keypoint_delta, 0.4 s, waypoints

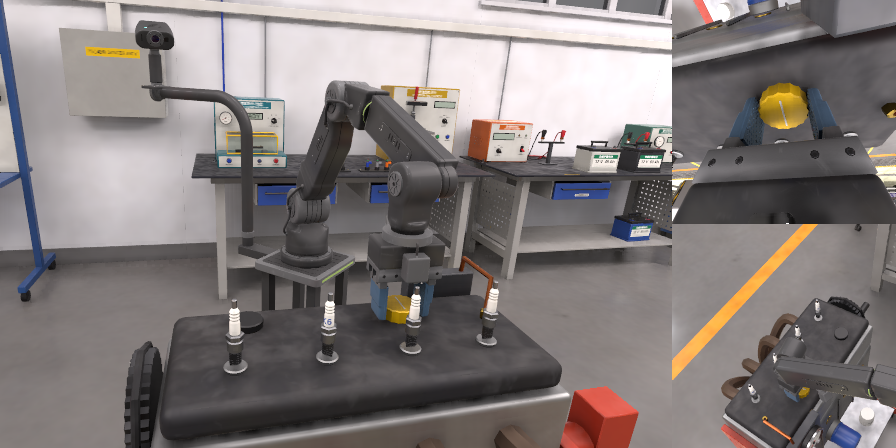R 110 312 600, 0 100 0, 97 0 25, 55. Camera 330, 2 30 95, 100 -5 0

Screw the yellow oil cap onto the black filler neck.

R476479494515500489486500511
